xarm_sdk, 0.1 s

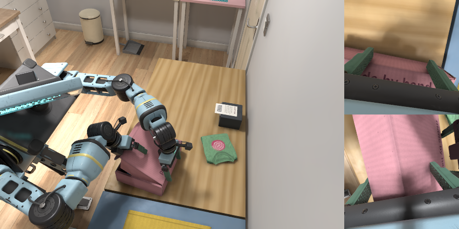R 508 10 906, 43 32 -85, 90 -12 41, 110. L 688 7 847, 23 -5 -97, -15 -99 1, 110. Base. Camera 769 -618 1813, -11 69 -71, 98 20 4
right.set_servo_cartesian([507.7, 10.0, 905.8, 154.1, -19.7, 91.6])
right.set_gripper_position(850)
left.set_servo_cartesian([687.5, 6.6, 847.5, 179.4, -13.6, -8.7])
left.set_gripper_position(847)
base.move(0.0, 0.0, 0.0)

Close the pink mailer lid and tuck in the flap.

right.set_servo_cartesian([516.0, 8.3, 899.8, 154.8, -19.7, 91.3])
right.set_gripper_position(847)
left.set_servo_cartesian([686.4, 6.1, 846.4, 179.4, -13.3, -8.7])
base.move(0.1, 0.0, 0.0)
